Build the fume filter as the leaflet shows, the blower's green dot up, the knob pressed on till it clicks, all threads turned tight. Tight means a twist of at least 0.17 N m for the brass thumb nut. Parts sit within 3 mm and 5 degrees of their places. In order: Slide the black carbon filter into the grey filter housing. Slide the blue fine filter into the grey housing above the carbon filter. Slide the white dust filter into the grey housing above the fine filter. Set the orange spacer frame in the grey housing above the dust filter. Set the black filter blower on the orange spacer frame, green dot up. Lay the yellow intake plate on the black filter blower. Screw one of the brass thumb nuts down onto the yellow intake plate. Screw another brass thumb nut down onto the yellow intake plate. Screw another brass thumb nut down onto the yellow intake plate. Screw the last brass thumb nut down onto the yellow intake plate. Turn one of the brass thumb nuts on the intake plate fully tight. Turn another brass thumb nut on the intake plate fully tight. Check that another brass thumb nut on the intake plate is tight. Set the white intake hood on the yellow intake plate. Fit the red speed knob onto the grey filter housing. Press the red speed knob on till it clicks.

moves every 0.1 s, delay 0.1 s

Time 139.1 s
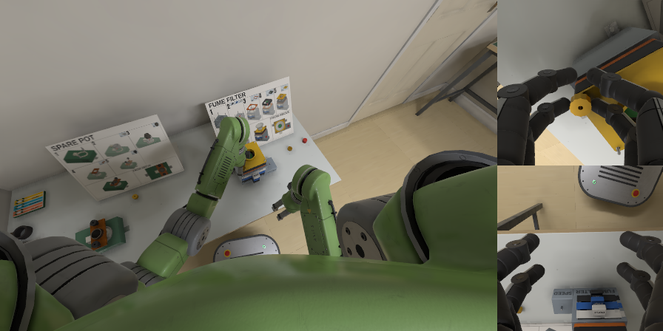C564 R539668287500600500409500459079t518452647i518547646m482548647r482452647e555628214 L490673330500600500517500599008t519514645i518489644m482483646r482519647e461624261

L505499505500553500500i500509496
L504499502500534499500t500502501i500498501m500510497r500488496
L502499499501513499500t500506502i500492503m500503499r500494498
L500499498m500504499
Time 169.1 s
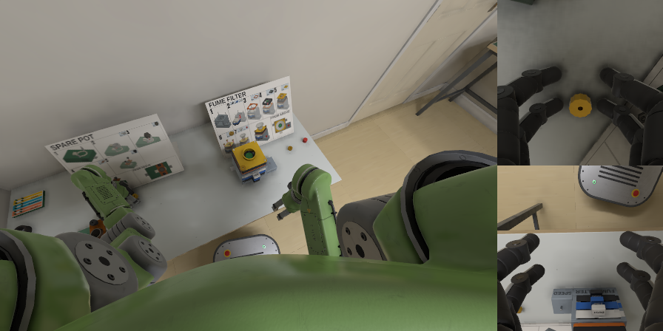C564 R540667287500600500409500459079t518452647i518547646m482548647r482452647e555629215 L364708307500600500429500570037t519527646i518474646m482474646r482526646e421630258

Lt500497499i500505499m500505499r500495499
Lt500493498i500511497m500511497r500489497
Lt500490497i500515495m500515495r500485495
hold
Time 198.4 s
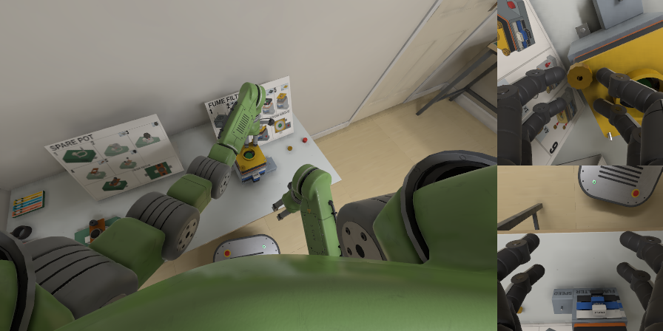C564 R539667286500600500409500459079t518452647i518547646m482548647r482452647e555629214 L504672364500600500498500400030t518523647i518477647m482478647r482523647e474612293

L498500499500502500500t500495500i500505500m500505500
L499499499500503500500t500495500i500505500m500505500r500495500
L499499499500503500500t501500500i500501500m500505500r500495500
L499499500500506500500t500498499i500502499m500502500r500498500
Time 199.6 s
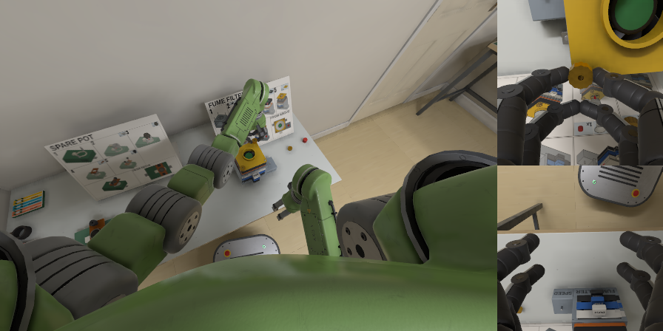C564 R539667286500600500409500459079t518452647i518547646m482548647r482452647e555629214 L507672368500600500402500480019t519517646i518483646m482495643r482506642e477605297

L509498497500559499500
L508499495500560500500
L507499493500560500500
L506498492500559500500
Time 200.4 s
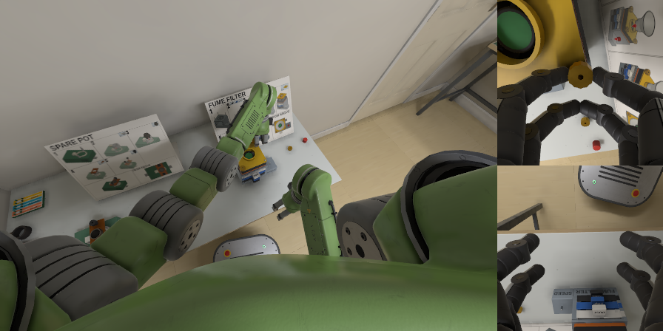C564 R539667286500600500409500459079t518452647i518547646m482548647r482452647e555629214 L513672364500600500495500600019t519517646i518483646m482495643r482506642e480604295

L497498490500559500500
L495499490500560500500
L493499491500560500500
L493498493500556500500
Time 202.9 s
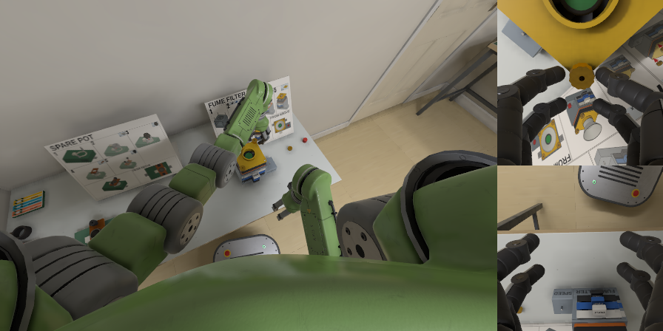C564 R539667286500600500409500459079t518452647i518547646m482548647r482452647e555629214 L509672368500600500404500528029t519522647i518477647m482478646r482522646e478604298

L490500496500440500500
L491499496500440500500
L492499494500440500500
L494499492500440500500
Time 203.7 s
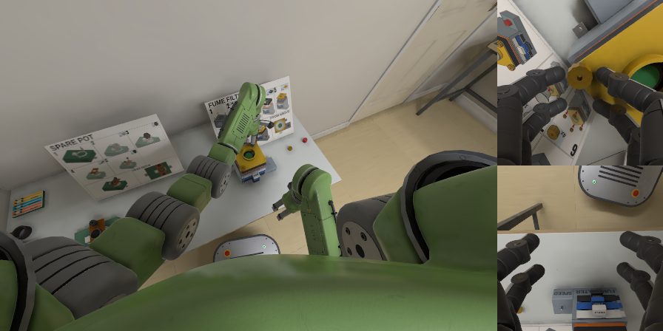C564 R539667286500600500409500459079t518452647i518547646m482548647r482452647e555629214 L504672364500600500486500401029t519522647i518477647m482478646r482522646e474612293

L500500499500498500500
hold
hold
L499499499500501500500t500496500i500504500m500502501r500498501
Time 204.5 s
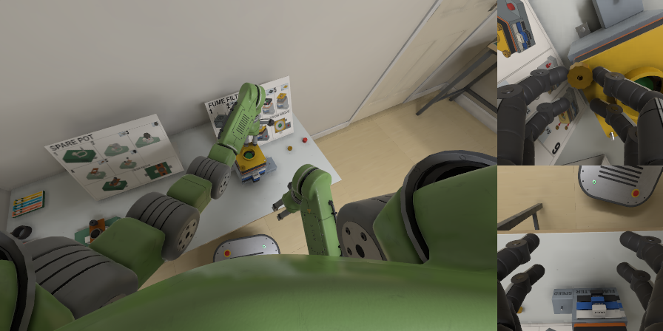C564 R539667286500600500409500459079t518452647i518547646m482548647r482452647e555629214 L504672364500600500495500400022t519518647i518481648m482482647r482518647e474612293

L499500500500506500500t499493497i500510496m500508497r500493497
L500500503500526500500t500487495i500517493m500514494r500487494
L501499506500546500500t500484493i500522490m500517492r500483492
L503499507500557500500t500485494r500488495
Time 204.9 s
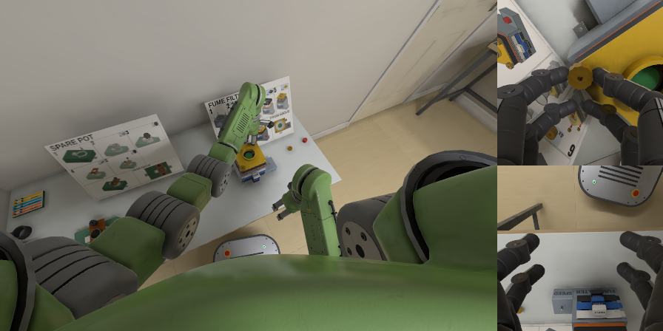C564 R539667286500600500409500459079t518452647i518547646m482548647r482452647e555629214 L504673365500600500470500404019t519517647i518482647m482493643r482508643e475611293

L505499506500559500500t500485494m500508496
L507498505500560499500m500508497
L508498503500560499500
L509498501501560499500
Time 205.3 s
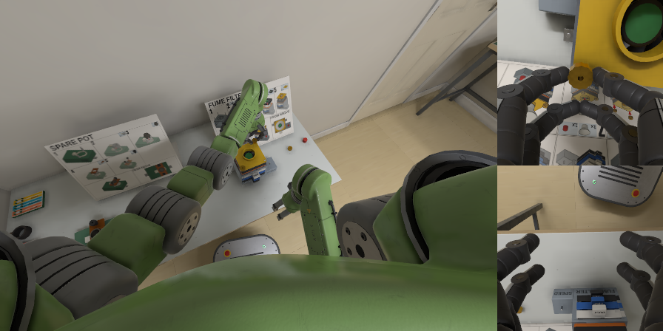C564 R539667286500600500409500459079t518452647i518547646m482548647r482452647e555629214 L506673368500600499409500459019t519517646i518483646m482494642r482506642e476606297

L509498499501560500500
L509498497500559500500
L509498496500559500500
L508499494500560500500
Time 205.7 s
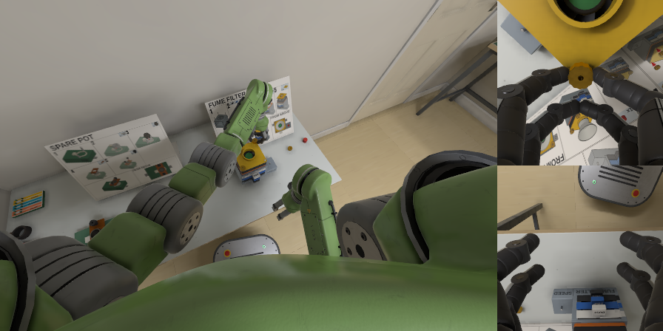C564 R539667286500600500409500459079t518452647i518547646m482548647r482452647e555629214 L510672368500600500410500543019t519517647i518483646m482495643r482506642e479603298

L507498492500560500500
L504498490500560500500
L503499490500559499500
L501499489500559499500
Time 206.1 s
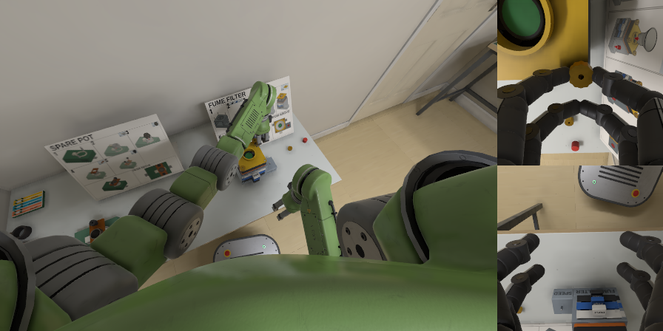C564 R539667286500600500409500459079t518452647i518547646m482548647r482452647e555629214 L513672365500600500474500597017t519517646i518484646m482495643r482506642e480604296

L499498489500559500500
L497499490500560500500
L495499490500560500500
L493499491500560500500
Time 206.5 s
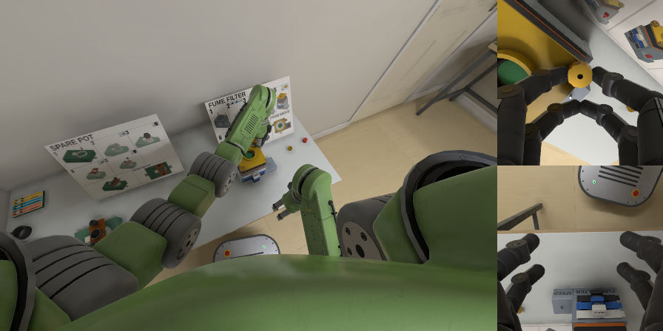C564 R539667286500600500409500459079t518452647i518547646m482548647r482452647e555629214 L512672361500600500556500583018t519517647i518482646m482495643r482506643e479606292

L493499493500556500500
L495499496500536500500
hold
hold
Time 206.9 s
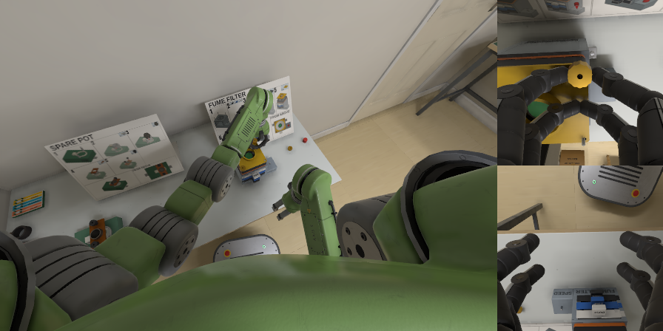C564 R539667286500600500409500459079t518452647i518547646m482548647r482452647e555629214 L510672360500600500595500533018t519517646i518482646m482495643r482506643e477607290

hold
L500499499500498500500t500492497i500511496m500504498r500496498
L500499499500493500500t500501500i500501500m500501500r500499500
L503499501500476500500i500499500m500499500r500501500
L505499503500458500500t500501500i500499500m500499500r500501500
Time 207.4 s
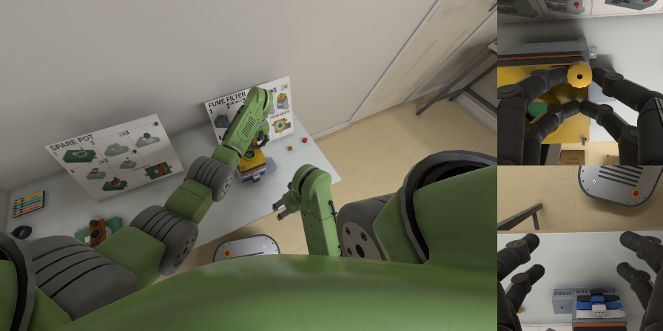C564 R539667286500600500409500459079t518452647i518547646m482548647r482452647e555629214 L510672360500600500593500536020t519517647i518481647m482494643r482507643e477607290

L505499504500448500500t500502500i500499500m500498500r500502500
L504499505500445500500t500503500i500499500m500497500r500503500
L503499506500445500500t500504500i500496500m500490502r500509502
L501499507500446500500i500498500m500488503r500511503
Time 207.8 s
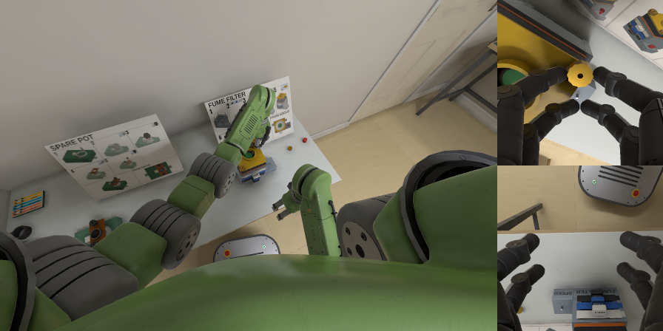C564 R539667286500600500409500459079t518452647i518547646m482548647r482452647e555629214 L512672362500600500550500587025t519520647i518479647m482492643r482509643e478606292

L499499507500446500500t499501500m500490503r500510503
L498499507500446500500m500493502
L497499507500446500500r500504501
L496499506500449500500m500498500
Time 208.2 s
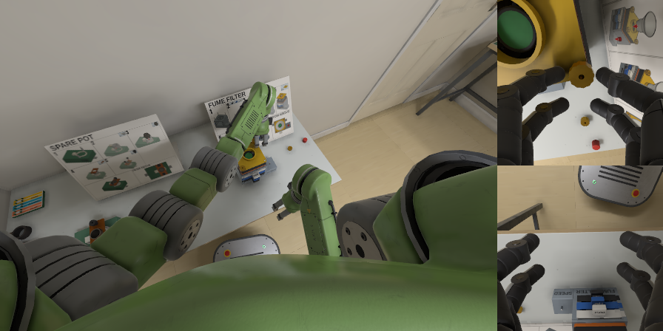C564 R539667286500600500409500459079t518452647i518547646m482548647r482452647e555629214 L513672365500600500484501599030t519523647i518477647m482481646r482519646e479604296

L496499503501467500500
hold
L499499498500498500500
hold
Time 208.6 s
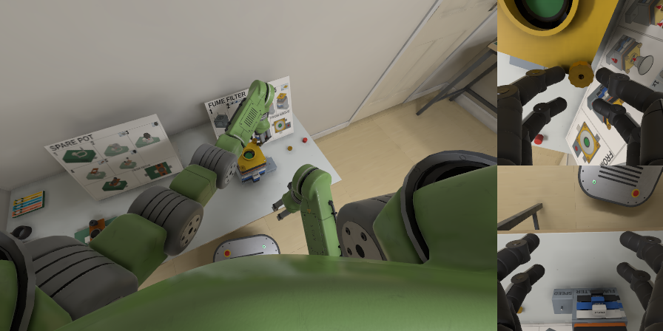C564 R539667286500600500409500459079t518452647i518547646m482548647r482452647e555629214 L511672367500600500432500573030t518523647i518477647m482478647r482522647e479604297

hold
L500500499500501500500t500496500i500503500m500503500r500497500
L500500499500502500500t500494500i500506500m500505500r500495500
L499499499501503500500t500494500m500505500r500495500
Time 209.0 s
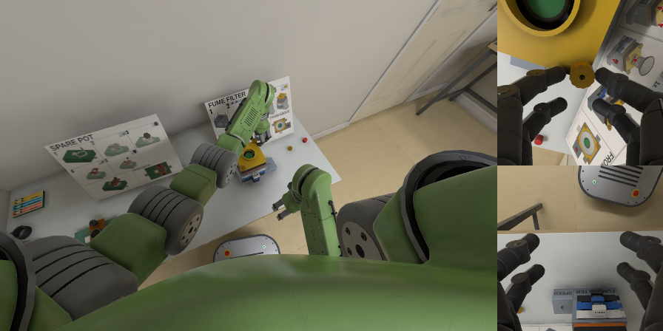C564 R539667286500600500409500459079t518452647i518547646m482548647r482452647e555629214 L512673367500600500432500574026t518521647i518478647m482479647r482521647e479603297

L499499499501503500500t500494500i500506500m500505500r500495500
L499499499500503500500t500499500i500503500m500505500r500495500
L500499498500505500500t500494498i500508497m500507498r500493498
L501499496500520500500t500489495i500515494m500513494r500487494
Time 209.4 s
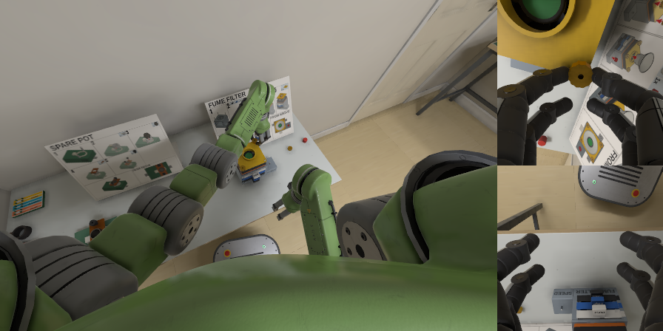C564 R539667286500600500409500459079t518452647i518547646m482548647r482452647e555629214 L512672367500600500436500577017t518516647i518484647m482485647r482515647e479603297

L503499493500538500500t500484493i500521491m500518491r500482491
L502499491500547500500m500514494r500486494
L501499491500548500500m500510496r500490496
L499499490500548500500
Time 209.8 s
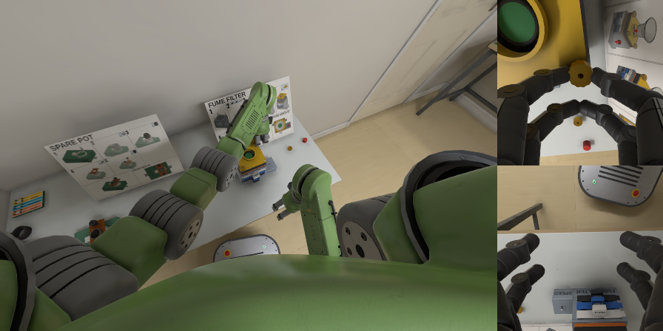C564 R539667286500600500409500459079t518452647i518547646m482548647r482452647e555629214 L513672365500600500483500599015t518516647i518484646m482494643r482506643e479604295

L498499490500548500500
L496499491500548500500
L495499492500545500500
L496499495500529500500
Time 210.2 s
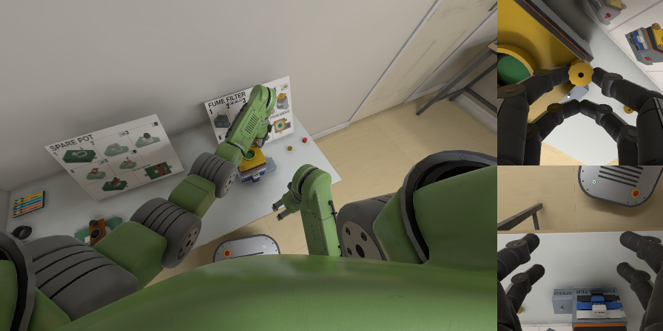C564 R539667286500600500409500459079t518452647i518547646m482548647r482452647e555629214 L512672361500600500550500586017t518517647i518483647m482494643r482506643e478607292

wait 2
L499499499500500500500
hold
Lt500487495i500517493m500507496r500493496
L498499500500499500500t500496499i500506498m500503499r500497499
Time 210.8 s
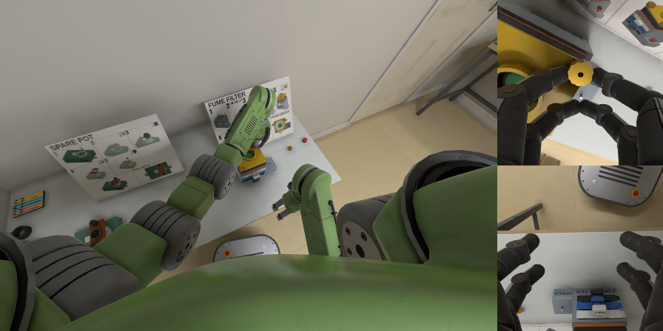C564 R539667286500600500409500459079t518452647i518547646m482548647r482452647e555629214 L512672361500600500564500576018t518517647i518483647m482494643r482506643e478607291

L499500501500494500500t500501500i500499500m500499500r500501500
L500500503500475500500t500501500m500499500r500501500
L501500505500456500500t500502500i500499500m500498500r500502500
L501499507500447500500t500503500i500497500m500495501r500505501
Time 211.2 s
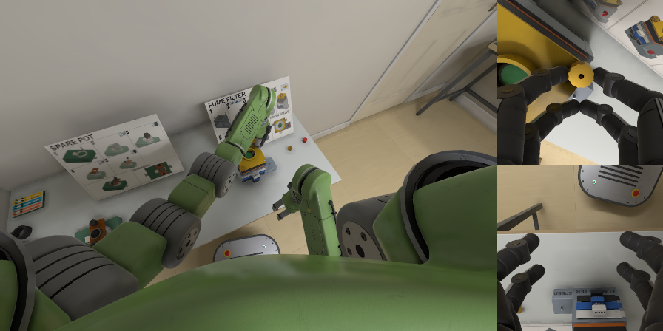C564 R539667286500600500409500459079t518452647i518547646m482548647r482452647e555629215 L512672362500600500545500590021t518518647i518482647m482493643r482507643e478607292

L501499508500445500500t500506500i500494500m500489502r500511502
L499499507501444500500t500504499m500488502r500512502
L497499507501444500500m500490502r500510502
L495499506500444500500i500499500m500493502r500507502
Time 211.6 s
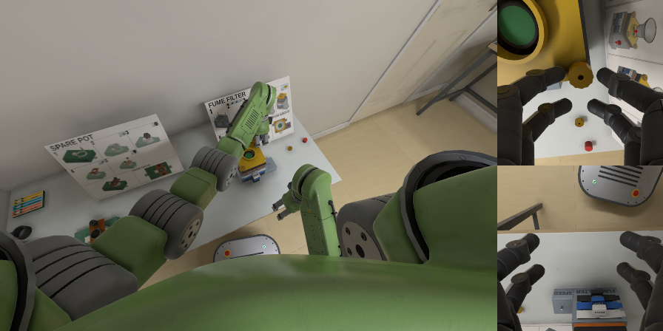C564 R539667286500600500409500459079t518452647i518547646m482548647r482452647e555629214 L512672365500600500467500594031t518524647i518477647m482482645r482518645e479604295

L494499505500444499500m500496501r500504501
L493499504501444500500
L492499503501445500500
L491499501500445500500m500499500r500501500
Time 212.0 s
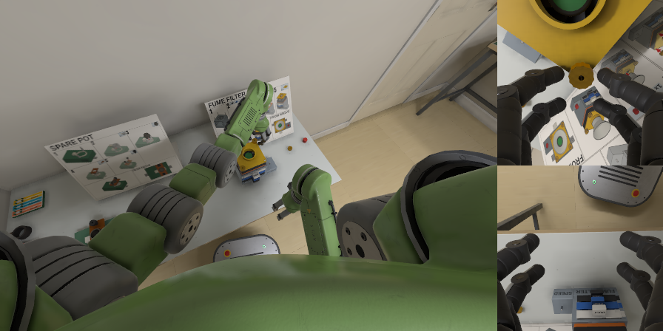C564 R539667286500600500409500459079t518452647i518547646m482548647r482452647e555629214 L510672368500600500409500541032t518524646i518476647m482477646r482523646e479603297

L490500499500444500500
L491499497500444500500
L491499496500444500500
L492499495500445500500
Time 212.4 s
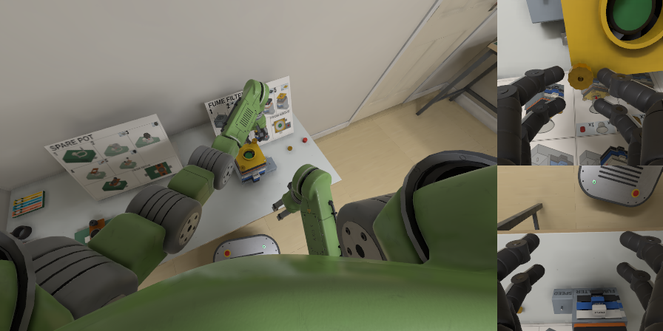C564 R539667286500600500409500459079t518452647i518547646m482548647r482452647e555629214 L507672368500600500407500463032t518524646i518476647m482477646r482523646e477606297

L493500493500445500500
L495499492500444500500
L496499492500448500500
L497499494500467500500
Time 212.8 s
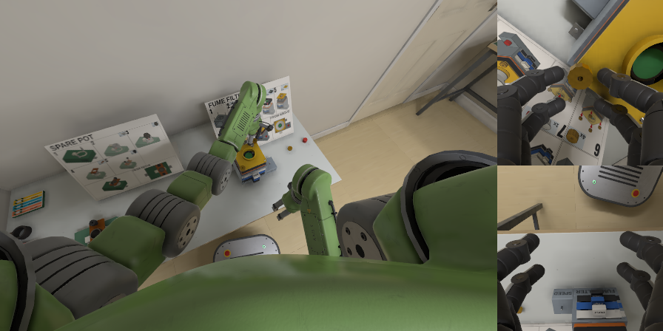C564 R539667286500600500409500459079t518452647i518547646m482548647r482452647e555629214 L504672366500600500462500408032t518524646i518476647m482477646r482523646e475610294

L498499497500487500500
L499499499
hold
L499499499500500500500t500497500i500504500m500502500r500498500
L499499498500496500500t500492500i500506500m500508500r500492500
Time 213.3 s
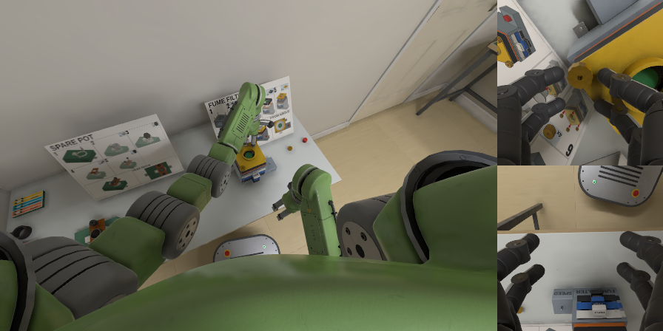C564 R539667286500600500409500459079t518452647i518547646m482548647r482452647e555629214 L504672365500600500481500402032t518524646i518476647m482477646r482523646e474611293

L499499498501492500500t500490500m500510500r500490500
Lt500495500i500506500m500505500r500495500
Lt500499500i500502500m500502500r500498500
L499499499t500485493i500523490m500520491r500481491
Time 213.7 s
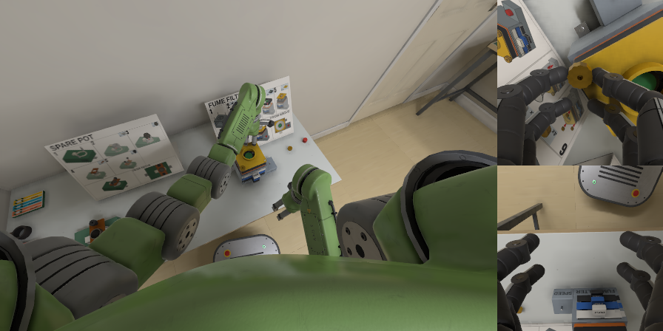C564 R539667286500600500409500459079t518452647i518547646m482548647r482452647e555629214 L504672365500600500489500401020t518517647i518481647m482485647r482515647e474612293

L499500499500501500500t501471484i500541475m500538477r500463477
L499499499t501462475i500551461m500544465r500456465
L499498500500504500500t500463476i500550463m500536471r500463471
L500498502500521500500t500463476i500550462m500536470r500463471
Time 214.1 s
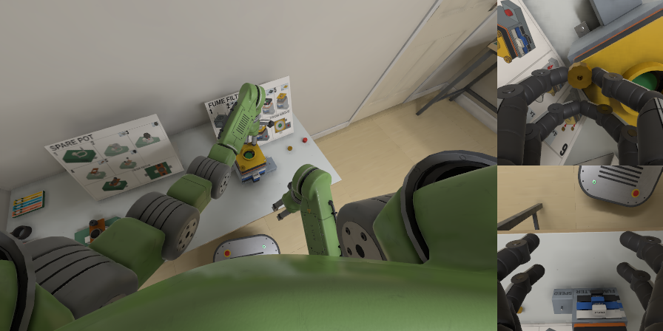C564 R539667286500600500409500459079t518452647i518547646m482548647r482452647e555629214 L503673364500600500488500401017t519516646i518483646m482496642r482505642e474612293

L501498505500540500500
L503498506500549499500i500551462
L504498506500551499500
L506498505500551500500
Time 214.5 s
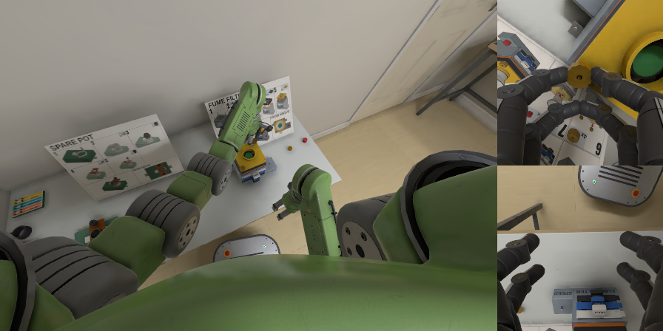C564 R539667286500600500409500459079t518452647i518547646m482548647r482452647e555629214 L504673366500600500444500417017t519515646i518483646m482496642r482505642e475609295

L507498503500551500500
L508498502500551500500
L508498501500551500500
L508498499500551500500
